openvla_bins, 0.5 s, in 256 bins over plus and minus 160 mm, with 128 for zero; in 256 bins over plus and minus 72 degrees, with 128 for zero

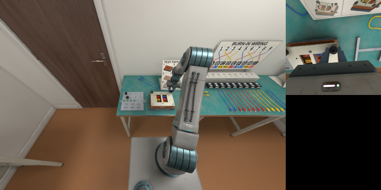R 266 -40 901, 0 63 78, 100 0 0, 26. Base. Camera 1572, 0 -63 -78

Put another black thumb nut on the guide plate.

128 131 132 128 128 128 40 128 128 128
